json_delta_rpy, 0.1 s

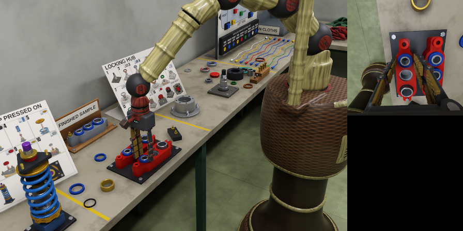R 273 671 71, 0 2 -100, 97 25 1, 47. Base. Camera -621 1229 799, 69 -54 -48, -64 -77 -5

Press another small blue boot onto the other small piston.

{"arm": {"position": {"x": 0.0, "y": 0.1, "z": 2.8}, "rotation": {"roll": -0.2, "pitch": -0.1, "yaw": 0.0}}}
